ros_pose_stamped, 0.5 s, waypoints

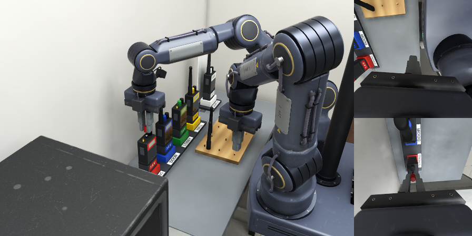R 489 171 198, 0 0 -100, -100 0 0, 13. L 224 100 170, 0 0 -100, -99 17 0, 0. Base. Camera 17 915 763, 38 -77 -52, -89 -45 1
right_pose: {position: {x: 0.4889, y: 0.1709, z: 0.1983}, orientation: {x: 0.708, y: -0.706, z: 0.001, w: 0.000}}
right_gripper: {position: 0.0132}
left_pose: {position: {x: 0.2244, y: 0.1001, z: 0.1702}, orientation: {x: 0.645, y: -0.764, z: 0.000, w: 0.001}}
left_gripper: {position: 0.0000}
base: {forward: 0.0000, left: 0.0000, turn_left: 0.000}

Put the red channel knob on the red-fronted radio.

right_pose: {position: {x: 0.4887, y: 0.1700, z: 0.1880}, orientation: {x: 0.705, y: -0.709, z: 0.002, w: -0.001}}
right_gripper: {position: 0.0000}
left_pose: {position: {x: 0.2244, y: 0.1000, z: 0.1702}, orientation: {x: 0.645, y: -0.764, z: 0.000, w: 0.000}}
left_gripper: {position: 0.0001}
base: {forward: -0.0001, left: 0.0000, turn_left: 0.000}
